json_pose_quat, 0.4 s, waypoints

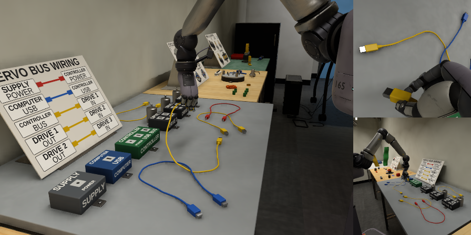R 381 -358 949, -1 -55 -84, -1 84 -55, 5, tips 13 27 104, 13 51 105, 6 38 53, -8 36 47. Base. Camera 589 535 1209, -18 -93 -31, -98 19 0
{"arm": {"position": [0.381, -0.358, 0.949], "rotation": [0.006, 0.004, -0.958, 0.286], "gripper": 0.005, "thumb": [0.013, 0.027, 0.104], "index": [0.013, 0.051, 0.105], "middle": [0.006, 0.038, 0.053], "ring": [-0.008, 0.036, 0.047]}, "base": [0.000, 0.000, 0.000]}

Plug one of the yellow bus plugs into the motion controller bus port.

{"arm": {"position": [0.407, -0.360, 0.965], "rotation": [-0.083, -0.215, -0.925, 0.303], "gripper": 0.000, "thumb": [0.014, 0.037, 0.101], "index": [0.015, 0.040, 0.102], "ring": [-0.008, 0.036, 0.046]}}
